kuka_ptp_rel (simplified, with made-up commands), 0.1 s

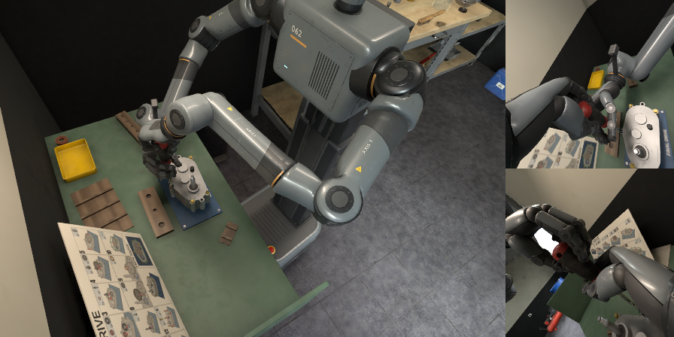R joints 17 51 -51 84 -9 47 139, 504 -88 1084, -31 95 -1, 95 31 0, 4, tips 17 36 124, 24 57 125, 6 57 125, -14 57 121. L joints 60 32 -63 108 54 -64 25, 514 -115 1139, 0 1 -100, -51 86 1, 23, tips 17 -27 123, 25 -67 124, 6 -66 124, -13 -40 65. Torso joints 842. Base. Camera 698 392 1807, -42 -39 -82, -77 62 10

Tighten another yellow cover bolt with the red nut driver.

R: PTP_REL {A1 0.02, A2 -0.02, A3 -0.02, A4 0.02, A5 -0.02, A6 -0.06, A7 0.02}
R: GRIP(3.3)
L: PTP_REL {A1 1.57, A2 -0.81, A3 1.23, A4 -3.98, A5 10.28, A6 -0.90, A7 -15.50}
L: GRIP(6.2)
L: SET_ring({ring_x 0.0, ring_y -0.1, ring_z -1.2})
